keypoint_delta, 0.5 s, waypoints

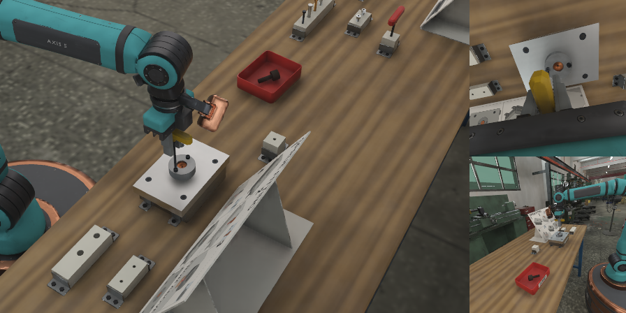R -114 885 851, 0 100 0, 52 0 85, 17. Camera 1041, 1 73 68, 100 -2 0

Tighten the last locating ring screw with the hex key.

R499500496534499515468499485
